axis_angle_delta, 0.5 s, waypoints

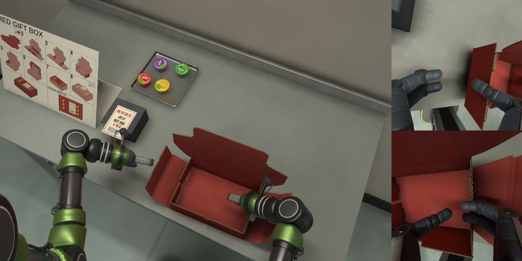R 462 -91 63, 15 24 -96, 6 -97 -23, 15, tips 0 -16 129, 12 15 131, -12 16 131. L 451 253 83, 34 -38 -86, 10 -90 43, 48, tips 0 33 129, 12 -32 131, -12 -31 130. Base. Camera 145 -101 1147, 40 21 -89, 42 -91 -2

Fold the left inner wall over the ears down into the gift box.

right position: -0.2 0.0 -0.8; rotation: 0.92 0.38 0.05 0.8; gripper: 2.0; thumb: 0.0 0.0 0.0; index: 0.0 0.3 0.2; middle: 0.0 0.6 0.4
left position: 1.1 -8.8 1.3; rotation: -0.13 -0.69 -0.71 6.7; gripper: 4.8; thumb: 0.0 0.0 0.0; index: 0.0 0.0 0.0; middle: 0.0 -0.1 0.0
base: 0.0 0.0 0.0
